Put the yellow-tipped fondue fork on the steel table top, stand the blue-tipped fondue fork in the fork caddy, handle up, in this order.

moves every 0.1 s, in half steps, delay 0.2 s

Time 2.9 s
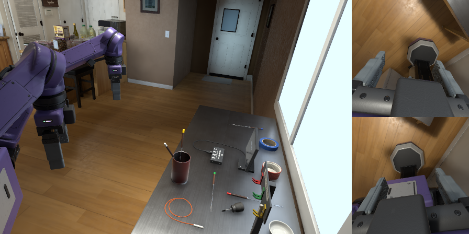C527 R438588363500600500532500405094e414574293 L446590469500600500532500405094e377576442

hold
B501500503
B502500509
B504500519
B507500528
B510500537
L500502504 B511500546
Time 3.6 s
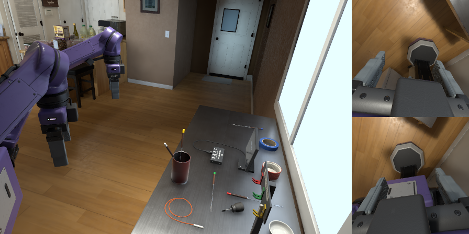C527 R439588366500600501535500406094e417574295 L443590473500600500535500406094e376576443

R502500504 B513501554
L496500502 B515501561
B516501566
B517501571
R498500501 L498500501 B519501575
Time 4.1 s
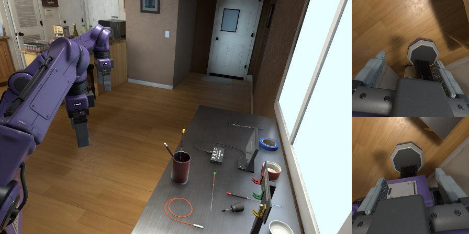C527 R442588387500600500553500415094e433574311 L425590492500600500552500415094e366576450

B520501579
L498500501 B520502582
B520502583
B521502582
B520502580
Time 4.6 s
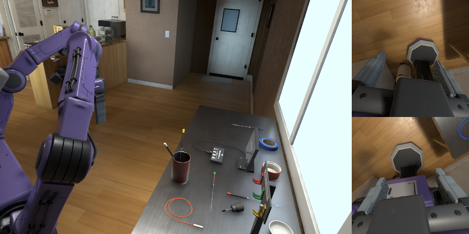C527 R439588421500600500577500436094e455574349 L389590515500600500577500436094e345576456

B520502579
B519502575
B518501571
B516501565
B515501560
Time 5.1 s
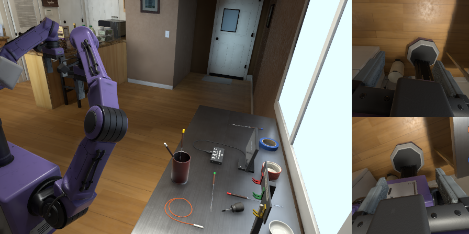C527 R428588446500600500591500459094e462574378 L355590524500600500591500458094e330576456

B513501554
L502498499 B511501546
B509501537
B507501528
R504500498 L504500498 B505501519
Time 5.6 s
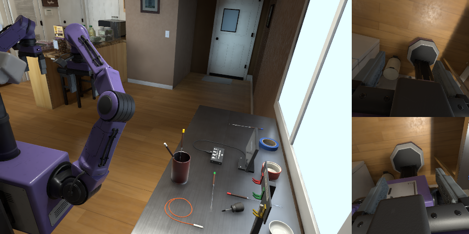C527 R414588465500600500598500479094e462574408 L327590525500600500598500479094e315576453

B502501510
R504500498 L504500500 B502501503
B506501500
B512501500
B518500499
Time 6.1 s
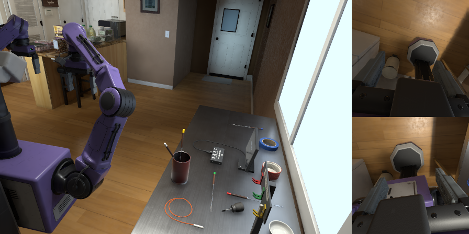C527 R412588468500600500598500483094e462574414 L322590525500600500598500482094e313576453

B524500497
B530500496
B536500497
B542500497
B547500497
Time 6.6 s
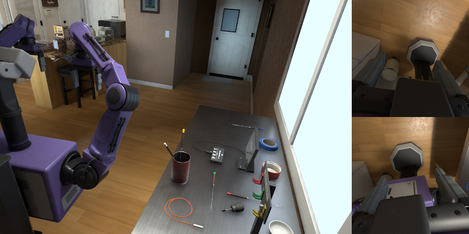C527 R414588482500600500599500483094e464574428 L325590539500600500598500483094e315576467

B551500497
B555500497
L500500500 B559500497
B563500497
B566499497
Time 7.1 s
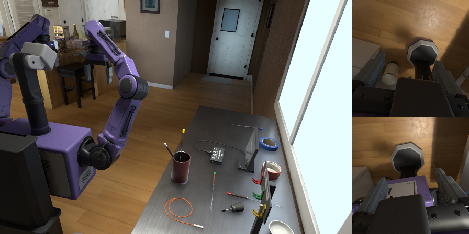C527 R419588509500600500598500483094e469574455 L330590567500600500598500482094e321576494

B569499498
B571499499
B573500500
B574500500
B575500500
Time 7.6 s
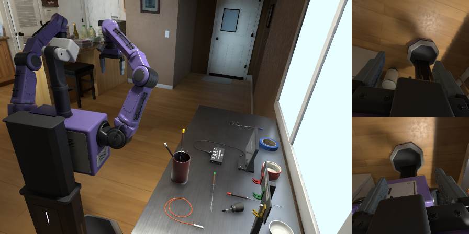C527 R426588542500600500598500482094e475574484 L337590600500600500598500482094e326576524

R500500500 B575499499
B574500499
B573500501
B572500500
B570500499
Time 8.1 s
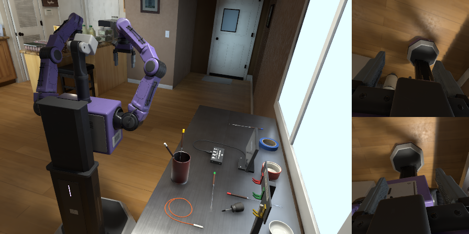C527 R433588582500600500598500482094e482574523 L344590640500600500598500482094e334576563

B568500500
B565500500
B562500500
B558500500
B553500500
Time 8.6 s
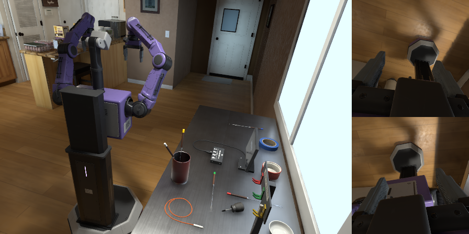C527 R440588618500600500598500482094e489574560 L351590676500600500598500482094e340576600

B548500499
B544500499
B539500500
B534500500
B528500500
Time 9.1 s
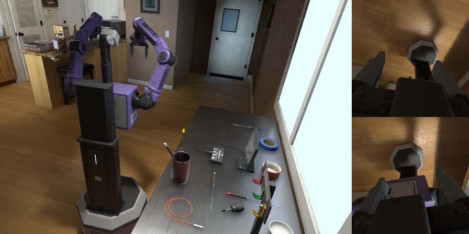C527 R445588646500600500598500482094e495574591 L356590704500600500598500482094e346576631

B522500500
B515500500
B509500500
hold
B501500498
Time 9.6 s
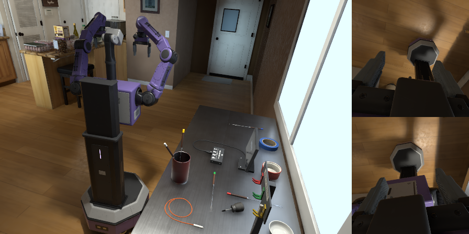C527 R448588656500600500598500482094e497574601 L359590715500600500598500481094e348576642

B501500494
B503500487
B504500482
B505500476
L503500501 B506499471
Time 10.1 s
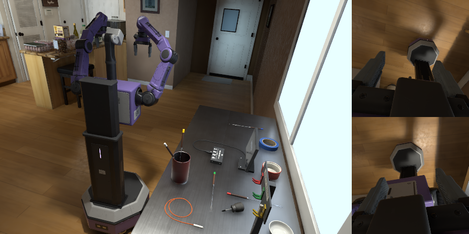C527 R450588656500600500598500478094e498574599 L363590717500600500598500478094e351576645

B508499466
R502500499 B509499462
B510499458
B510499453
B511499448
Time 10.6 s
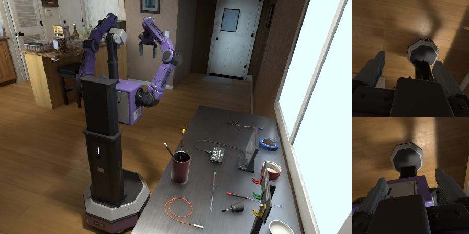C527 R460588654500600500594500467094e500574593 L381590725500600500594500467094e359576653

L502498499 B513499444
B514499441
R503500501 B514499437
R502500499 B515499433
L501500497 B516499430
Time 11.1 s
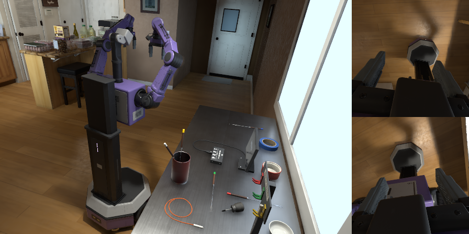C527 R479588647500600500584500446094e504574577 L418590734500600500584500446094e382576670

B516498427
B517498424
B517498422
L502498499 B518498421
B518498418
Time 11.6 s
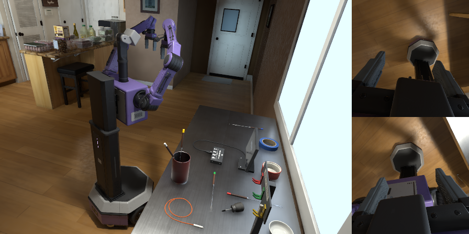C527 R496588634500600500569500427094e504574562 L459590734500600500568500427094e405576680

B519498417
B519498416
B519498415
B519498414
B519498413
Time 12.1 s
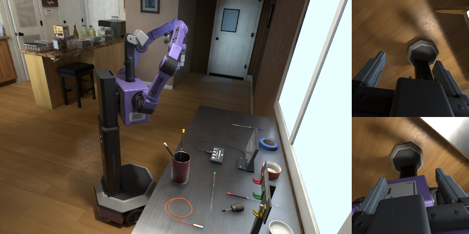C527 R515588610500600500540500408094e497574539 L514590717500600500539500408094e448576685

B519498413
B519498413
B519498414
B519498415
B518498417
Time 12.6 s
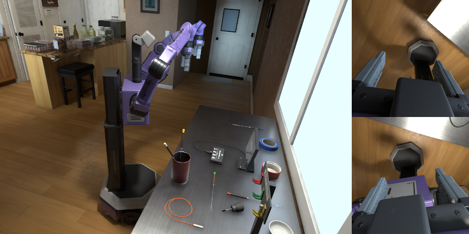C527 R523588586500600500511500401094e486574525 L554590688500600500511500401094e478576678

B518498418
B518498420
B517498422
B516498424
B516498427
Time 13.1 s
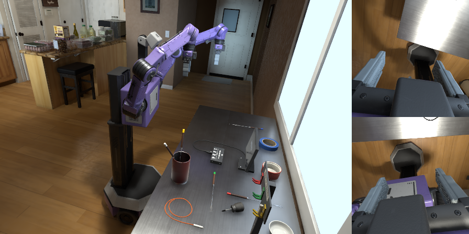C527 R524588559500600500480500402094e470574512 L584590647500600500480500402094e509576661

B516498430
B515498433
B514498437
B513498441
B512498444
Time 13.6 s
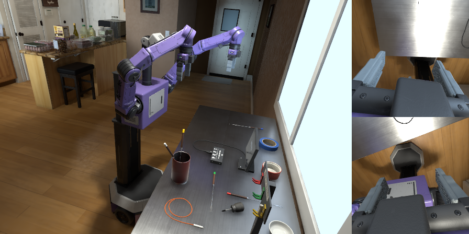C527 R518588537500600500455500411094e453574505 L600590606500600500455500411094e531576638

L499500503 B511498448
B510498452
B509498457
B508498461
B507498466
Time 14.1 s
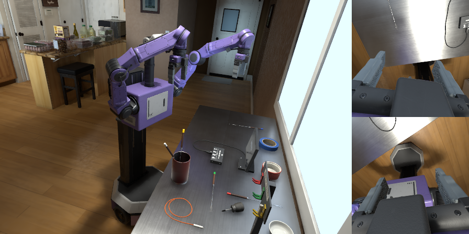C527 R510588522500600500438500421094e440574504 L604590573500600500438500422094e543576618

B506498470
R501500502 L499498503 B505498475
B504498480
B502498485
L502500504 B501498490
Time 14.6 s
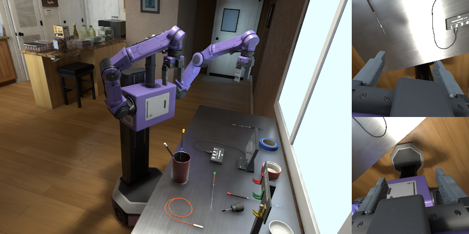C527 R504588514500600500430500429094e432574504 L603590555500600500430500429094e548576605

hold
hold
hold
L492500490500500500460 B500500500
L480500477497502499460
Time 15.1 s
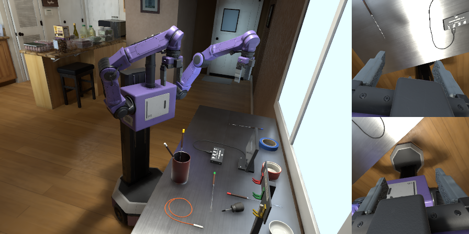C527 R503588513500600500428500430094e430574505 L603590552500600500428500430094e549576602

L460506451488510500460
L443510429478518498488
L433518411464530497500
L427524405450540496500
L426530404441546496500
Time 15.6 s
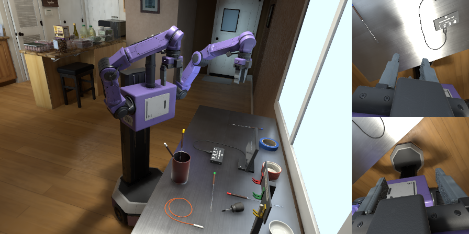C527 R503588513500600500428500430094e430574505 L594592541501599490422494438042e546574606

L426534404437548498500e536506594
L427536405437550498500e569530588
L427540410436550496500e593552577
L429540413436550496500e594562563
L430542418436550496500
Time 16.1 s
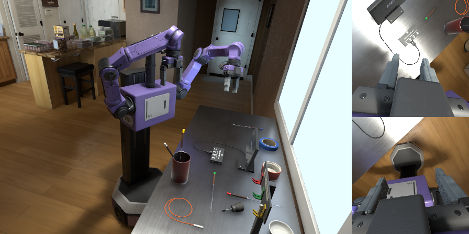C527 R503588513500600500428500430094e430574504 L579600521492586450405478476042e555576624

L430544422436550496500
L429548425436550496500
L431552428437550498500
L432554430437550498500e588612474
L434556434437550498500e590638455
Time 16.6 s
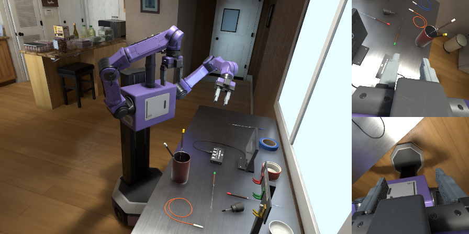C527 R503588513500600500428500430094e430574504 L565609505473560425404480518042e569587629

L436556437436548496500e584662440
L437558439436548496500e566680425
L439558442436548496500e542688415
L439562442437548498500e516682404
L437564443439546497500e487676398
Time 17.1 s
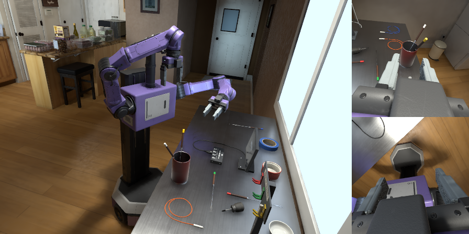C527 R503588513500600500428500430094e430574504 L549623489441523422421503561042e589624614

L437568443447540499500
L441570446459530500500
L451558456475518500500
L465540469487510501500
L482520485
